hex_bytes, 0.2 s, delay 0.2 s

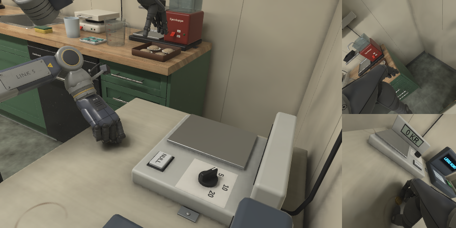R -149 424 567, 1 100 -1, 83 -1 -56, 16, tips 17 25 107, 17 69 108, 6 43 74, -10 40 66, -21 39 60. L -44 194 929, 1 100 -7, -55 -5 -83, 96, tips 15 12 123, 21 -106 124, 4 -106 125, -13 -107 122, -28 -104 102. Camera 1300, 3 50 87, 100 -7 0

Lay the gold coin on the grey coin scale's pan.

8007FF800800800800E6C80C8447FB80B7CC7FA8008008008008008008008008007FF800800800800800000800800800800800800800800800800800800800800800
